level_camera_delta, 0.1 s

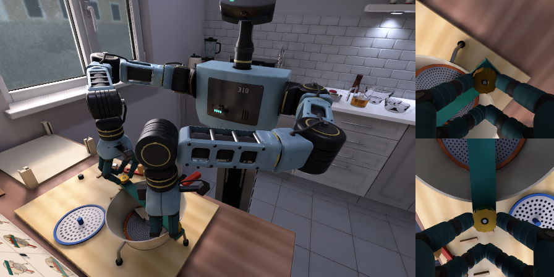R -242 399 450, -1 100 0, -68 -1 -73, 18, tips 19 -17 129, 19 17 130, -19 5 126, -19 -5 126. L -75 399 283, 0 100 0, 8 0 -100, 18, tips 18 17 130, 19 -17 130, -19 -4 127, -19 6 127. Base. Camera 1422, 2 51 86, 100 -4 0

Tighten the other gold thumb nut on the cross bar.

R511500506499580499485t500531483i500456466m500468473r500533474 L503500513500579501485t500474487i500539474m500526481r500473481 B500500500
